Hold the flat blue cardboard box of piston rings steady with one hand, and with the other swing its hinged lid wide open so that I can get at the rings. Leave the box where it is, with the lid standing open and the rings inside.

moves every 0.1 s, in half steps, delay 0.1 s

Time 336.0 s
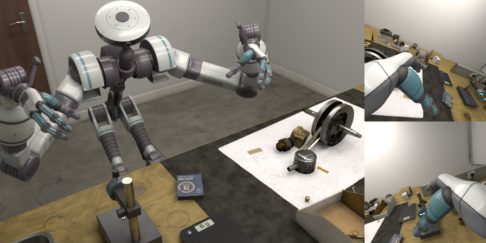C531 R409636478581559494509478403119t521486652i530630654m506630655e327716536 L552648571444555438426501567119t521513652i530370654m506370654e575711691

hold
R500494500e489490503 L500494500
R499478502e475470507 L499478502e501474511
R497460503e468450511 L497460503e501452517
R496448505498500499500e468438511 L499448504e502442515
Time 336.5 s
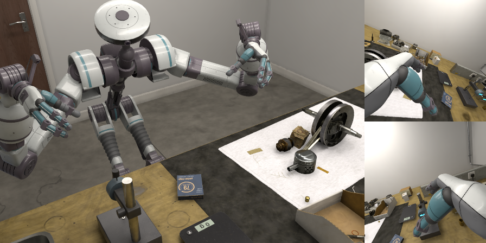C531 R409631478581559494509478403119t521486652i530630654m506630655e323709538 L552643571444555438426501567119t521513652i530370654m506370654e575706692

R498444501e471436508 L499444502e502442507
R501452498e477442508 L501452498500500500500e501450504
R501462498e483450510 L501460498e498456506
R501464498e483452510 L501462498e498458508
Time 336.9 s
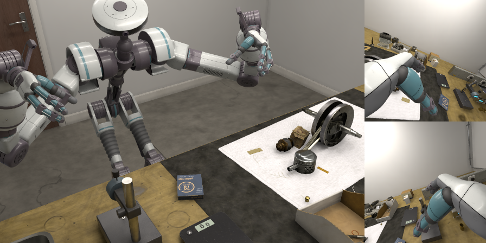C531 R409620478581559494509477403119t521486652i530630654m506630655e318697539 L552632571444555438426501567119t521513652i530370654m506370654e575694693

R501464498e480452511 L500466500e497460510
R501478498e479462515 L502480499e496468513
R501496498502500501500e482482512
hold
